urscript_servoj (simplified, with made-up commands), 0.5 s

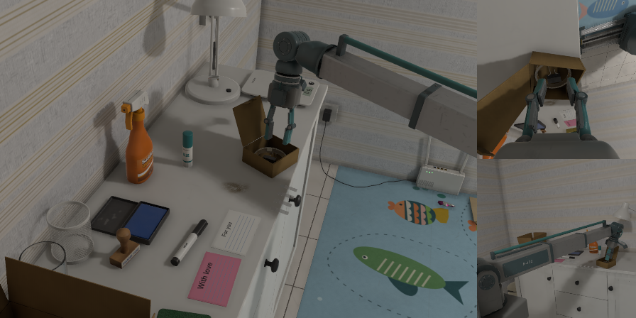R joints 24 92 221 221 13 -99 -101, 868 -311 868, -1 26 -97, -98 20 7, 38. Torso joints 560. Camera 655 843 1619, 21 -79 -58, -95 -30 6
servoj([0.4231, 1.6127, 0.221, 0.221, 0.2327, -1.7304, -1.7553])
rq_move(154)
set_torso([0.560])

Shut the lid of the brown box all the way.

servoj([0.5625, 1.6158, 0.256, 0.256, 0.5981, -1.9156, -1.5884])
rq_move(188)
